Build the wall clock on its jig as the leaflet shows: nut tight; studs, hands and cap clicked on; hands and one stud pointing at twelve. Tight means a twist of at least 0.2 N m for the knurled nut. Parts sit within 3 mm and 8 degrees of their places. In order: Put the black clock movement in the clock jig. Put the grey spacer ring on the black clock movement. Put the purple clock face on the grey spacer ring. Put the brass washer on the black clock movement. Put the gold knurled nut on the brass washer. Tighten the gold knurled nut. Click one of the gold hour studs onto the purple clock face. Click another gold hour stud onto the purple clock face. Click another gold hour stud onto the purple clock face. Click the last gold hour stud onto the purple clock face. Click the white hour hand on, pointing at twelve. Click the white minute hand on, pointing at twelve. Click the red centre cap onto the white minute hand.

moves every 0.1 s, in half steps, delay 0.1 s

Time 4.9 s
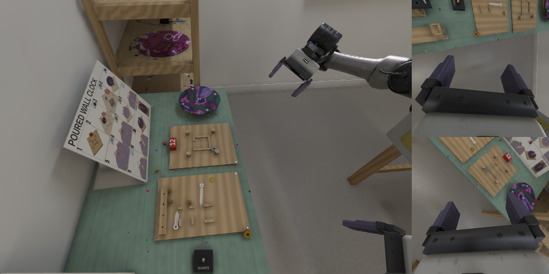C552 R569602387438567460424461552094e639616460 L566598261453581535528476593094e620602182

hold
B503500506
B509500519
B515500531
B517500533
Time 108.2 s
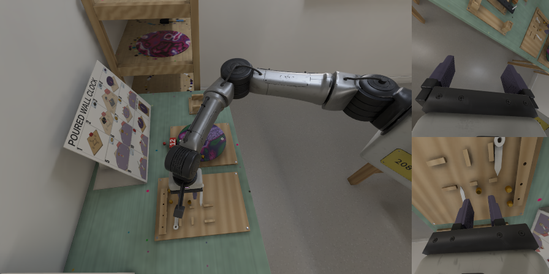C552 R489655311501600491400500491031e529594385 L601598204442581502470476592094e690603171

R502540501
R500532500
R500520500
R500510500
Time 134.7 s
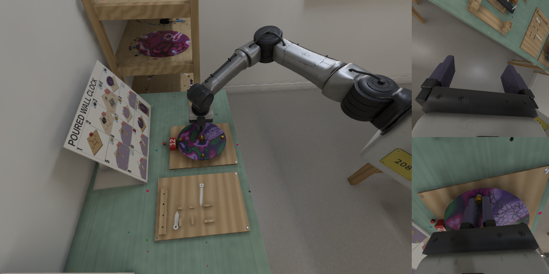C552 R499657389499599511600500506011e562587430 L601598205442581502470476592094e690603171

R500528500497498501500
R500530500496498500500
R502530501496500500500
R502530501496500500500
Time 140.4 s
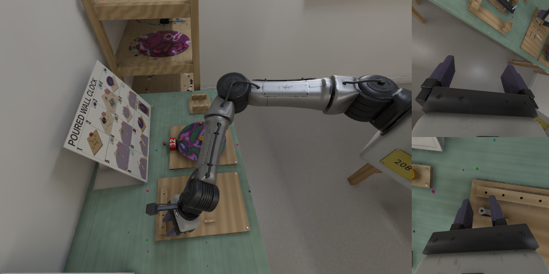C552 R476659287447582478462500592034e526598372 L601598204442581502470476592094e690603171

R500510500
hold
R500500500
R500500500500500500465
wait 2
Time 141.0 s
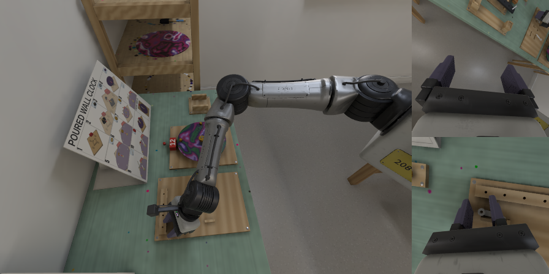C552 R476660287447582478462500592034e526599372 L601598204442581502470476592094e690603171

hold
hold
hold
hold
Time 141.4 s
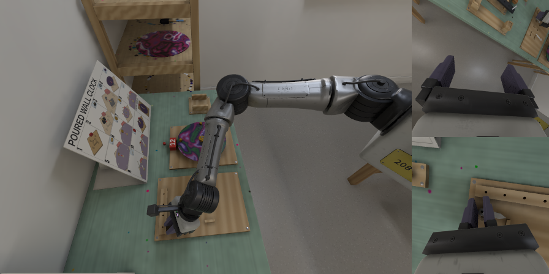C552 R476660287447582478462500592014e526599372 L601598204442581502470476592094e690603171

hold
R500486507500496500500
R504474516500490500500
R511466537500480500500
R519466558500466500500
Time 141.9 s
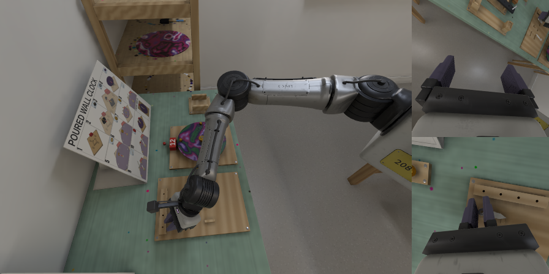C552 R477655291449582474454500589014e527597378 L601598204442581502470476592094e690603171

R525472583498450499500
R530478597498442499500
R531482596500444500500
R528486582500450500500
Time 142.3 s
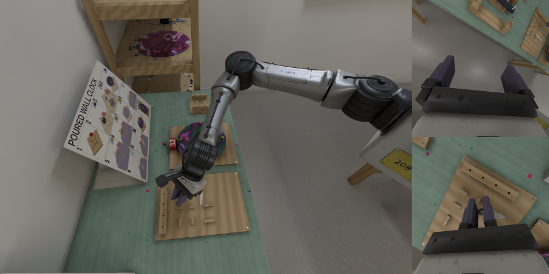C552 R483650311463582456424500564014e536592401 L601598205442581503470476592094e690603171

R518490555500466500500e530480551
R509496524500484500500e512482519
hold
hold
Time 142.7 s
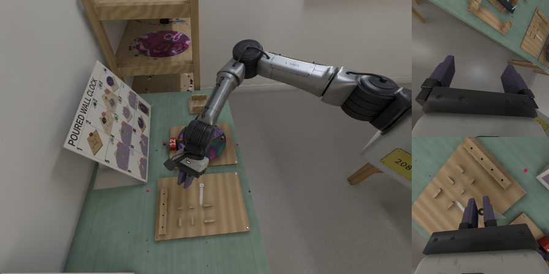C552 R485649318470582451414500551014e540589408 L601598204442581502470476592094e690603171

R500500500
R499498502500502500500
R500492504500508500500
R501484510500516500500
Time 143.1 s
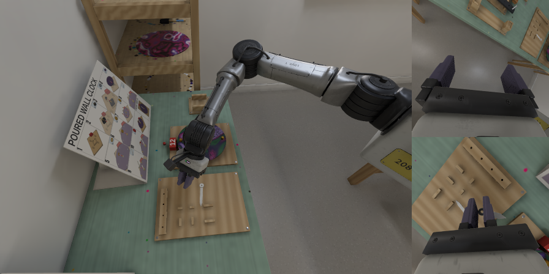C552 R485648319468582452416500555014e541589408 L601598204442581502470476592094e690603171

R505478515500522500500
R506474517500522500500
R503476514500520500500
R501482510500518500500
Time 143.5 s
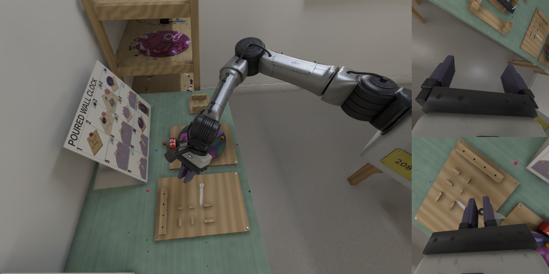C552 R486643322462582457425500566014e543589411 L601598204442581502470476592094e690603171

R501490505
hold
hold
hold
hold
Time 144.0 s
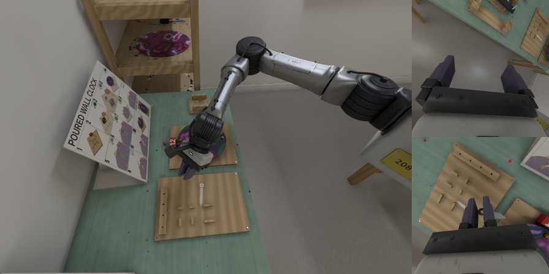C552 R487642322460582459428500569014e543588412 L601598204442581502470476592094e690603171

hold
Re502512501 Le500502500
hold
Re502514501 Le500502500
hold
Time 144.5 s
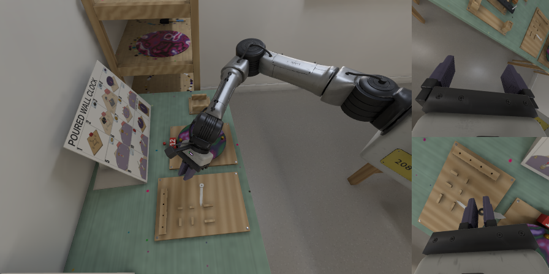C552 R486642322460582459428500569014e544591412 L601598204442581502470476592094e690603171

Re502514501 Le500502500
hold
Re503514499
hold
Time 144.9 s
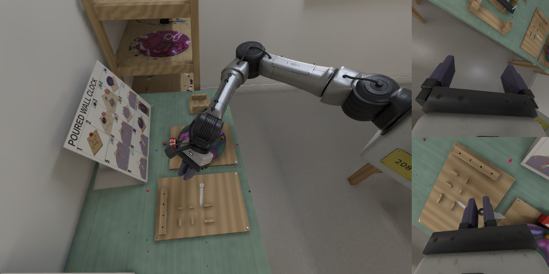C552 R486642322460582459428500569014e544593413 L601598204442581502470476592094e690604171

Re503516499
hold
Re503520499
hold
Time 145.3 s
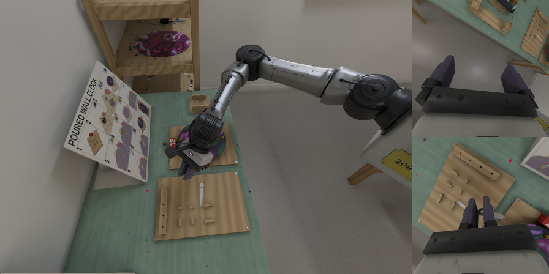C552 R486642322460582459428500569014e544597413 L601598204442581502470476592094e690604171

Re503520499
Re503520499
Re504524500
Re504526498
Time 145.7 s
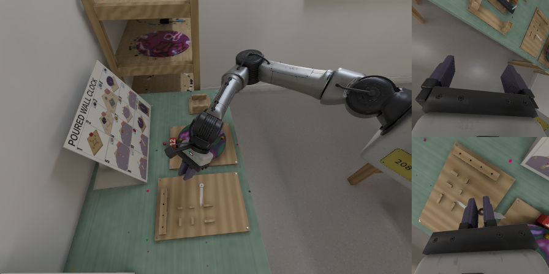C552 R487642322460582459428500569014e545601413 L601598204442581502470476592094e690604171

R495500501498502503500
R479494508491502511500
R460488516484504523500
R445480525477504535500
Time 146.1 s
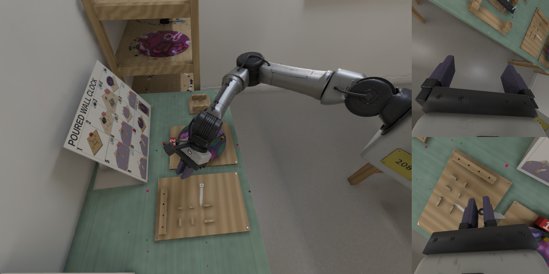C552 R480640325450572453430497571014e547601415 L601598204442581502470476592094e690603171

R442472531473498542500
R450466537473490545500
R464466537478486540500
R484474527488484528500
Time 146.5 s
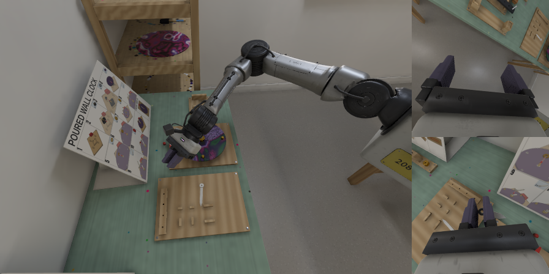C552 R471634331436547439427489568014e551592420 L601598204442581502470476592094e690603171

R496482519493484519500
R498482515494486517500
R500484516495486516500
R510486522497476517500
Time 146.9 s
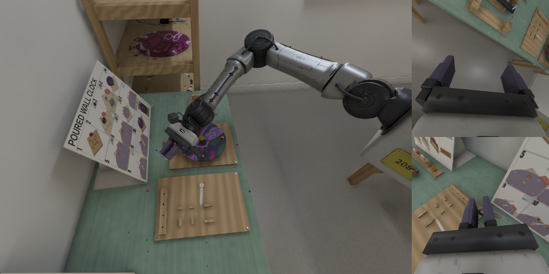C552 R470630335438536430422482560014e553586422 L601598204442581502470476592094e690603171

R523488528502464520500
R534492532509456517500
R546504532515452509500
R552512534521452503500
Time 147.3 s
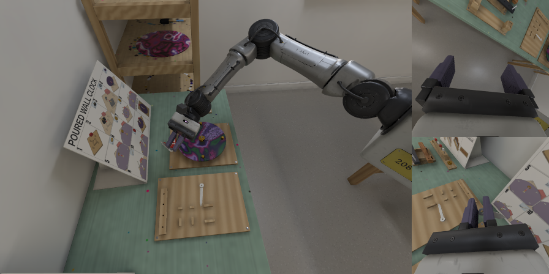C552 R477629342459534416410469532014e556577424 L601598204442581502470476592094e690603171

R556518536527452498500
R555524540531454491500
R550528544533458487500
R548528548537462485500
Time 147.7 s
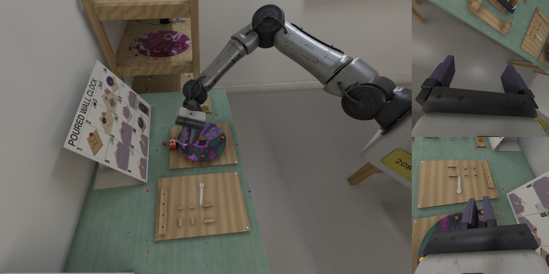C552 R489634351490554417404471493014e556567422 L601598204442581502470476592094e690603171

R548526552540466484500
R543524556541468483500
R538522558539472481500
R528522547533478485500
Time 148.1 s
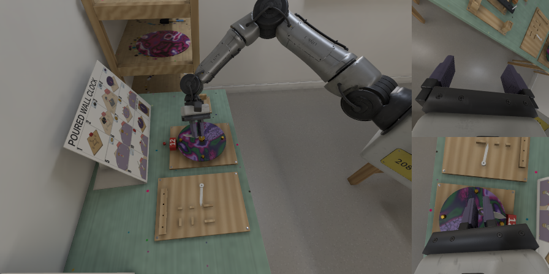C552 R499639363517576437407490464014e554557416 L601598204442581502470476592094e690603171

R520522533525484489500
R512522519516492493500
R505520508
R500512500
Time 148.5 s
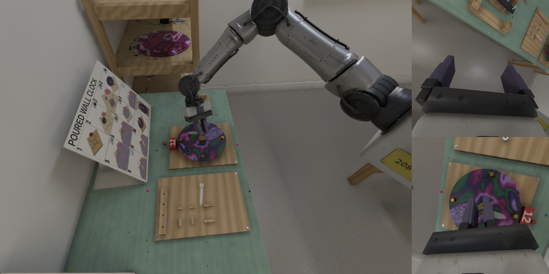C552 R502644368525582449410501457014e551556413 L601598204442581502470476592094e690603171

R498504499
hold
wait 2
R501502498500498500500
R501506498
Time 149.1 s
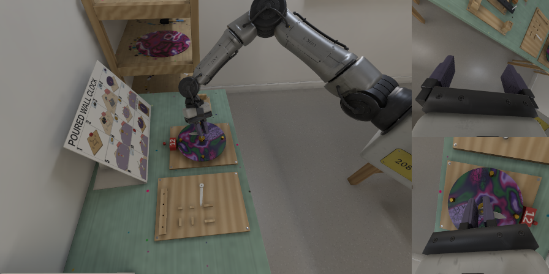C552 R501644368525582449410500457014e551557413 L601598204442581502470476592094e690603171

R499510497
R499514497
R500516500499500502500
R500518500
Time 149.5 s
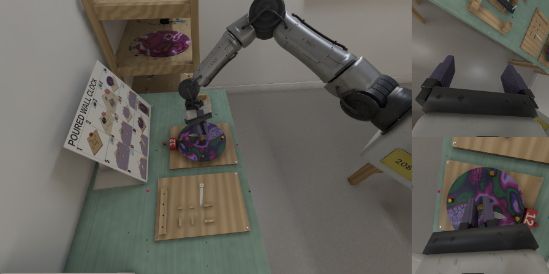C552 R501647368525582449410500456014e550559414 L601598204442581502470476592094e690603171

R500518500
R500516500
R500520500
R502526501
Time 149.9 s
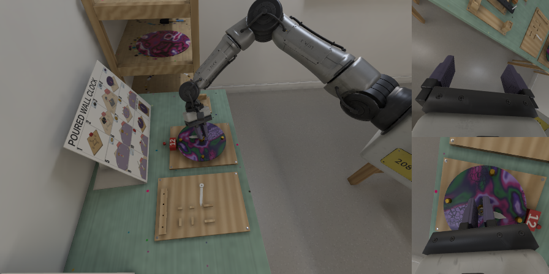C552 R501649368525582448410500456014e550561414 L601598204441581502470476592094e690603171

R502528501
hold
R503522499
R503516499
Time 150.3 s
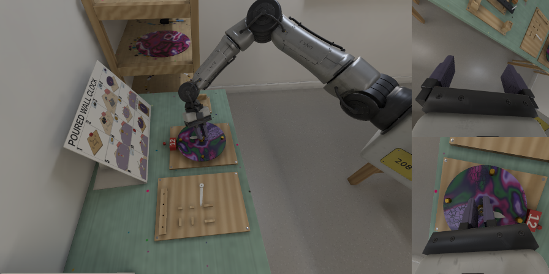C552 R501649368526581448410500456014e550561414 L601598205441581502470476592094e690604171

R503510499
R503506499
R503504499500500500500
hold
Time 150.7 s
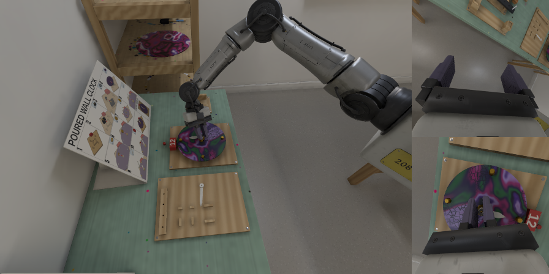C552 R501649368525582448410500456014e550561414 L601598204442581502470476592094e690604171

hold
hold
hold
R500494500e499492495
R500488500e500486493
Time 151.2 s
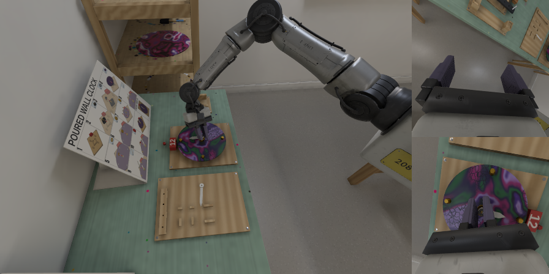C552 R501649368525582448410500456014e550561414 L601598204442581502470476592094e690604171

R499484502
R500480500
R500480500
R500484500501502498500
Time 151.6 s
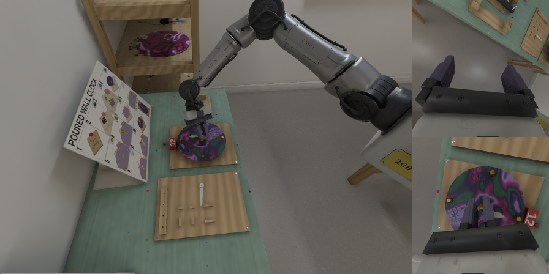C552 R501646368525582448410500456014e551557413 L601598204442581502470476592094e690604171

hold
R500498500500500500500
hold
hold
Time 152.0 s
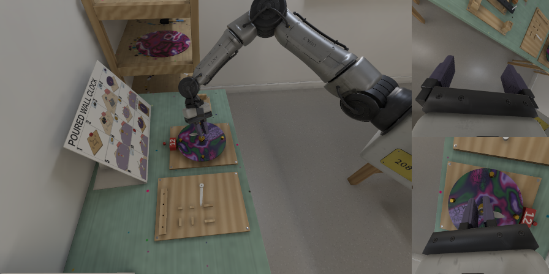C552 R501644368525582448410500456014e551556413 L601598204442581502470476592094e690604171

R498504499
R498506499
R500510500
R500514500
R500518500
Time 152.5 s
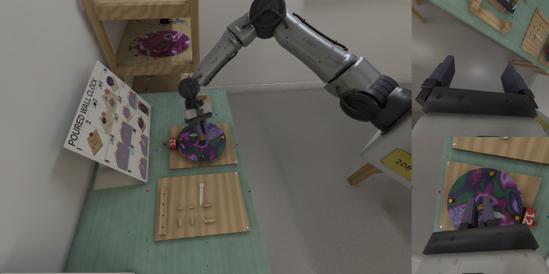C552 R501646368525582448410500456014e551558413 L601598204442581502470476592094e690604171

R500518500
R500516500
R500516500
R500516500
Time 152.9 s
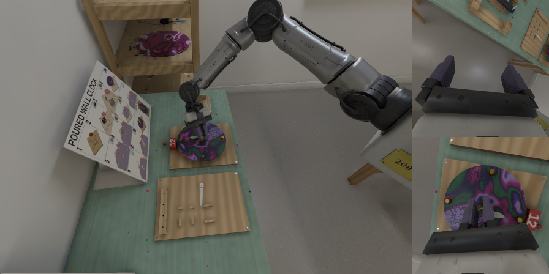C552 R501649368525582448410500456014e550561414 L601598204442581502470476592094e690604171

R500514500
R500516500
R500518500
hold
